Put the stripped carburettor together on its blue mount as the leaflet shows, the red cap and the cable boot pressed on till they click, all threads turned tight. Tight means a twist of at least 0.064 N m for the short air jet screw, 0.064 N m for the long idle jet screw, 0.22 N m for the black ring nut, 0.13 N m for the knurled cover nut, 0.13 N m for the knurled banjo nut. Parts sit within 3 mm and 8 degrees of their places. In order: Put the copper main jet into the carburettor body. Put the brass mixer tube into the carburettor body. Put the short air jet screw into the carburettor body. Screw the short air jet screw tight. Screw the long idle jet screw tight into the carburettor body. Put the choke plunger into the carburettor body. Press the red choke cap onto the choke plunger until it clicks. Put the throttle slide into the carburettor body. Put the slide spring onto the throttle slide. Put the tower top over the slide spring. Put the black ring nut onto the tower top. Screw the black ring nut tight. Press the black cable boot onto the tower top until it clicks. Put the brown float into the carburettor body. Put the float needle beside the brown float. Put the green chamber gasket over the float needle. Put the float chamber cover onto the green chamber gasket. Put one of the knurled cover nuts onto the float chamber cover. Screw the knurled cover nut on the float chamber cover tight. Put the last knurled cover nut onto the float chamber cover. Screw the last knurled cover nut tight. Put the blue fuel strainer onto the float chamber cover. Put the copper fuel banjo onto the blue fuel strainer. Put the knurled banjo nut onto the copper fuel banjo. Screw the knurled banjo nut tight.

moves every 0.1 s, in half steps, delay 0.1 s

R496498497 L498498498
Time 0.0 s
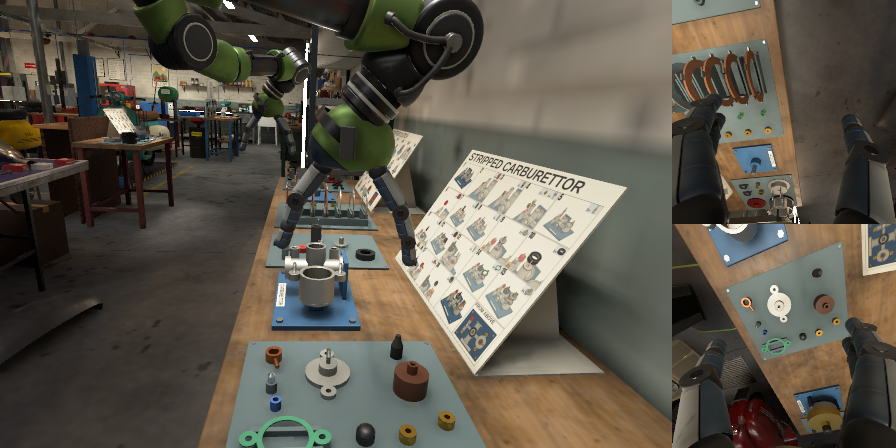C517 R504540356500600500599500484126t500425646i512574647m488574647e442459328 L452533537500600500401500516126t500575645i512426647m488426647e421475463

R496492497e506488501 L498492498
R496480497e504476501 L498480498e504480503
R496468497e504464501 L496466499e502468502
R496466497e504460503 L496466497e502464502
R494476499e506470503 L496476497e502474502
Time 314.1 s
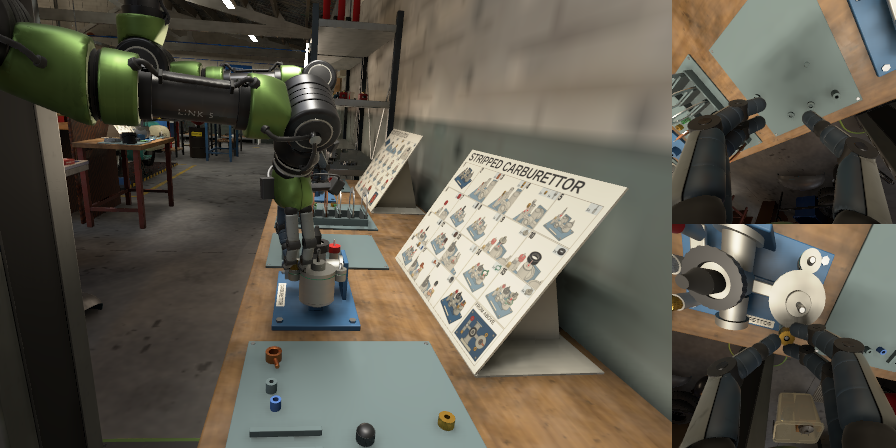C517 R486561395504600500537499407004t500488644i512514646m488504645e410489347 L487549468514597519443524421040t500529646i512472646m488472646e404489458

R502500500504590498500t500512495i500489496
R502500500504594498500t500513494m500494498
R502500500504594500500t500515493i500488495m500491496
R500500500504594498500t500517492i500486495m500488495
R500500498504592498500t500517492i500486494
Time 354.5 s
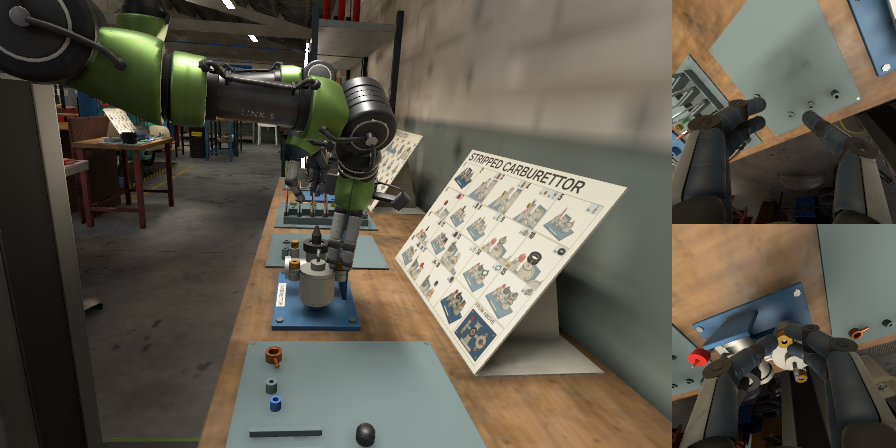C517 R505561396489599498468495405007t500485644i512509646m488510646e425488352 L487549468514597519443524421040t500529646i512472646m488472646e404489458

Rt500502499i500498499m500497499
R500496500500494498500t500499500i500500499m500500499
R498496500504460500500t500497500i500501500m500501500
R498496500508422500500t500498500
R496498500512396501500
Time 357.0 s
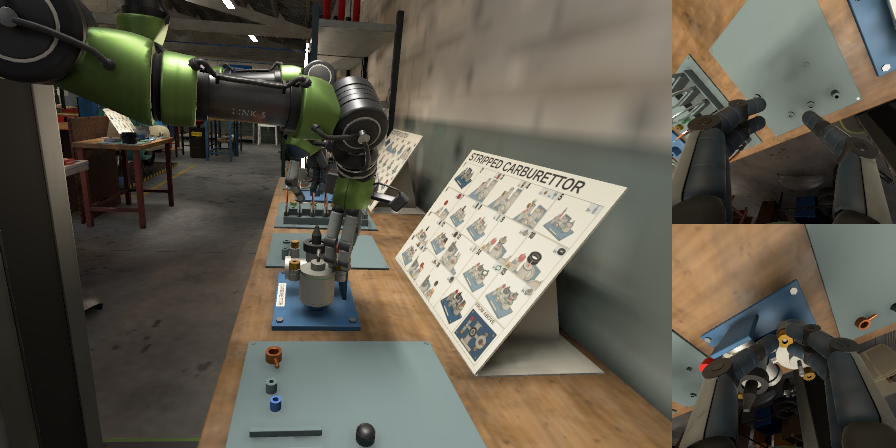C517 R505561396489599499462495408007t500486643i512510646m488510646e424489352 L487549468514597519443524421040t500529646i512472646m488472646e404489458

hold
hold
R500498500t500505498i500494497m500493497
R500496500500492500500t500502499i500498499m500498499
R500496500504460500500t500499500i500501500m500501500
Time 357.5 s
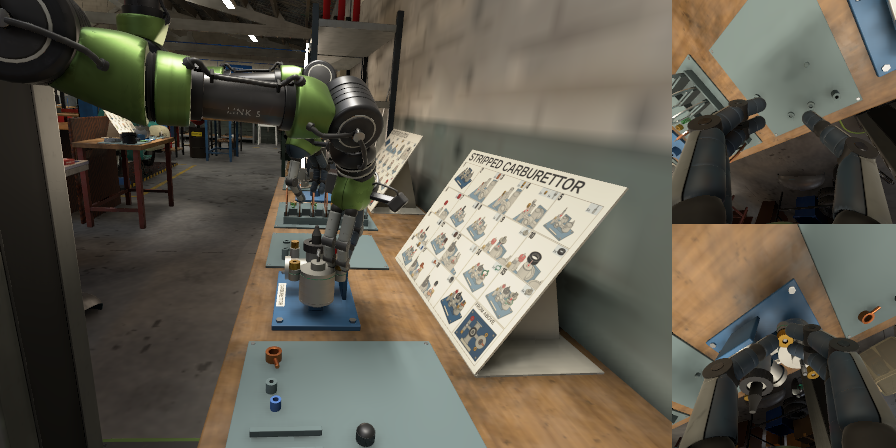C517 R505561396490599499460495408008t500486643i512510646m488510646e424489352 L487549468514597519443524421040t500529646i512472646m488472646e404489458

R498496500508422500500t500498500i500501500m500502500
R498498500510396501500t500499500m500501500
R498498500512388501500
R496498500514386503500
R496496500514384503500
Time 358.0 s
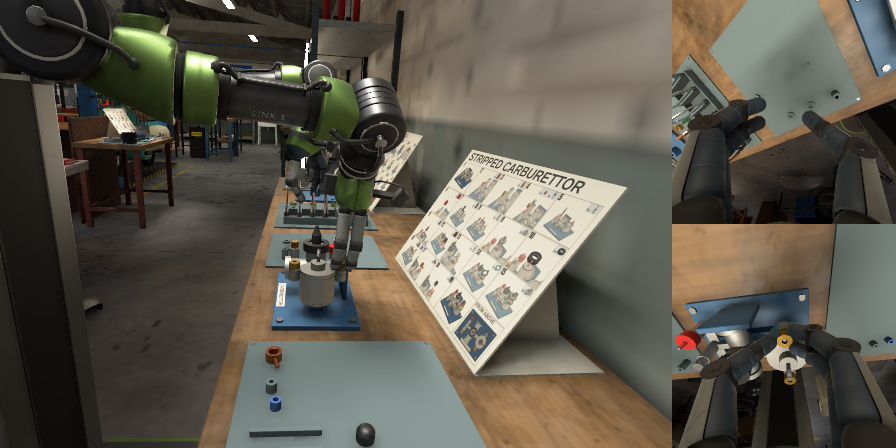C517 R505561396491600498523501403012t500484644i512512646m488513646e435487355 L488549468514597519443524421040t500529646i512472646m488472646e404489458

R496496500512384503500
R496498500512392503500t500496502i500497501m500496500
R494498500508426504500i500496501m500500501
R496500500504462504500i500495500m500501500
Rt500501500i500498499m500498499
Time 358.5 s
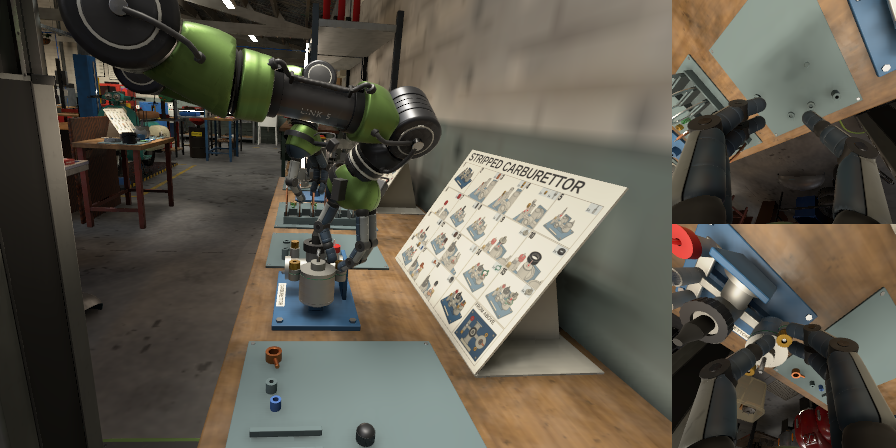C517 R505560396490600499583508445014t500480645i512511648m488512647e447483360 L488549468514597519443524421040t500529646i512472646m488472646e404489458

R496500500500504500500t500507498i500494497m500494498
R496500500496540500500t500512496i500491496m500490497
R496500500492576500500t500511495i500490495m500490496
R498500500490602499500t500510496i500490496m500489496
R498498500490612499500
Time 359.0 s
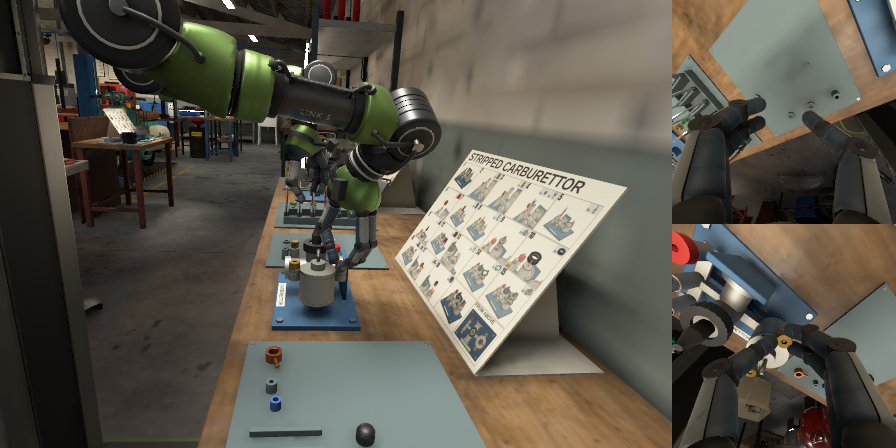C517 R505561396490599499566506425007t500485644i512508646m488510646e441485357 L488549468514597519443524421040t500529646i512472646m488472646e404489458

R496498500488614499500i500493497m500488495
R496498500488614499500i500495498
R498498500490614499500
R498498500490608497500
R498498502494576498500
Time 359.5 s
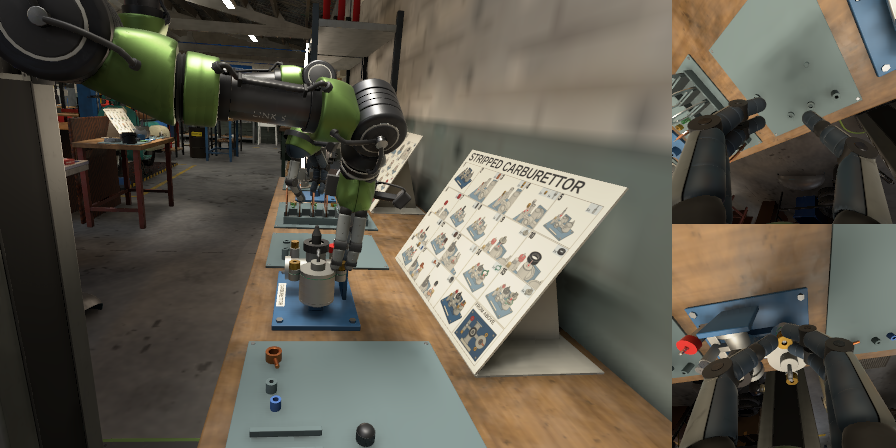C517 R506561396489599498484497401006t500485644i512506645m488511647e427488353 L487549468514597519443524421040t500529646i512472646m488472646e404489458

Rt500506498i500496499m500490496
R498496502t500502500i500498500m500497499
R498496502500496500500t500499500i500500499m500501500
R496496502504462500500t500498500i500501499m500502500
R496496502508424500500t500498499i500502499
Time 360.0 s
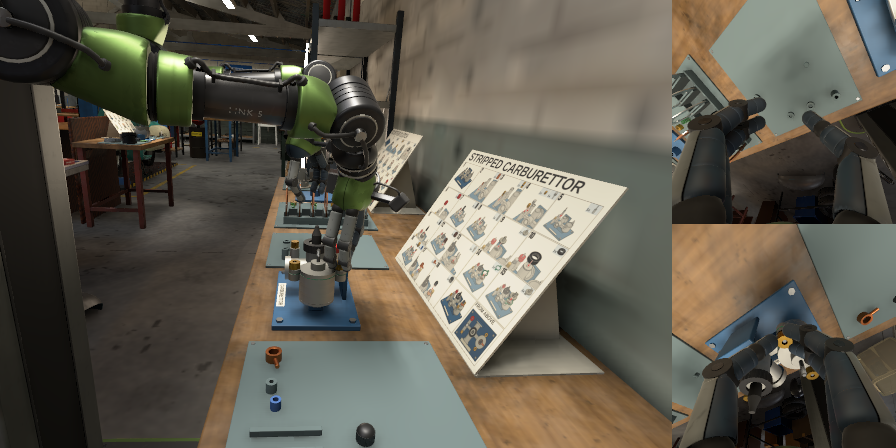C517 R506561396489599499463495407009t500484644i512508646m488513647e425488352 L488549468514597519443524421040t500529646i512472646m488472646e404489458

R496496502512398501500t500498500
R496498502514390501500
R496498500514388501500t500501500i500498499
R496498500512388501500t500504500
R498496500512388503500i500496499
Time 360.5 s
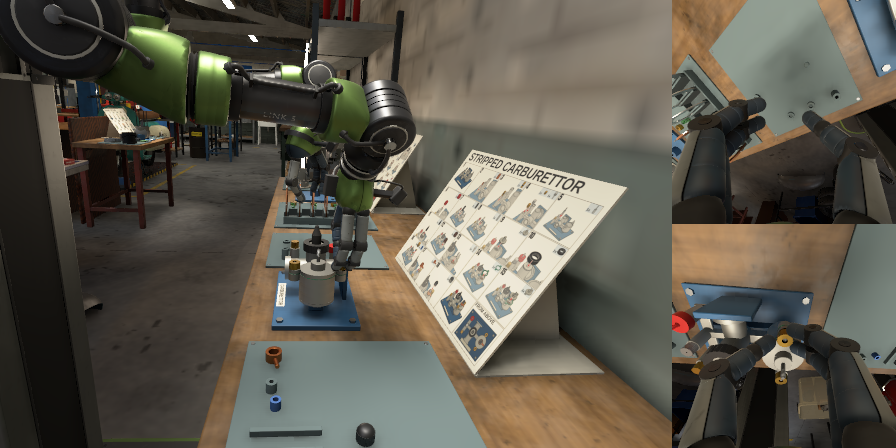C517 R505560396490600499541503409012t500483644i512511646m488513647e438486356 L487549468514597519443524421040t500529646i512472646m488472646e404489458

R496498500510394503500t500496502i500501500m500495500
R496498498508428502500m500494499
R496500498504466502500t500498501m500499499
R498500500500490500500t500505499i500495499m500496498
R498502500498504500500t500511496i500492497m500493496
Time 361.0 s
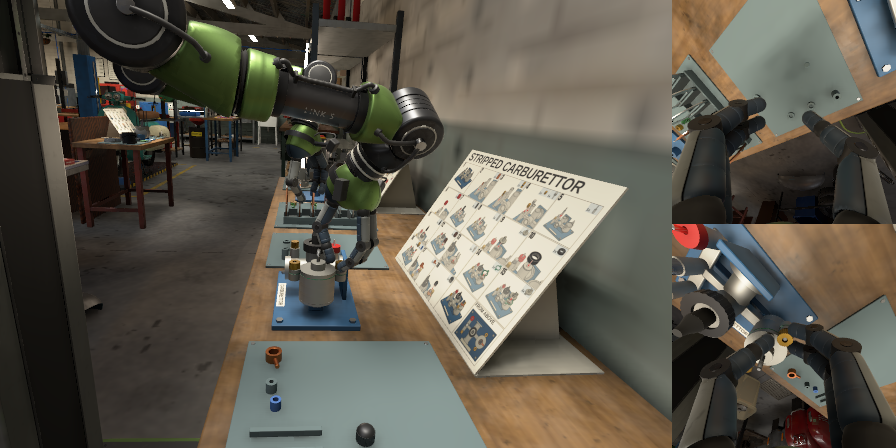C517 R505560396490599500585509447014t500481645i512513646m488511647e447483360 L488549468514597519443524421040t500529646i512472646m488472646e404489458

R498500500494540500500t500513495i500489496m500490496
R498500502492578500500t500509496
R500500500490604499500t500509497
R500500500490612499500
R500500500488612497500
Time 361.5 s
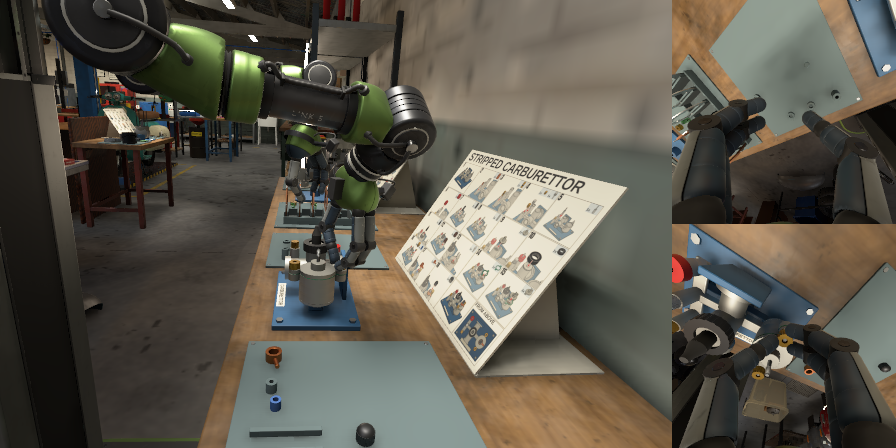C517 R505561396489599499551504414007t500485644i512510646m488509646e438486356 L487549468514597519443524421040t500529646i512472646m488472646e404489458

R500500500488612497500t500509496
R500500500488612497500
R502500500490606497500
R502498500494572498500
R500498500498536498500
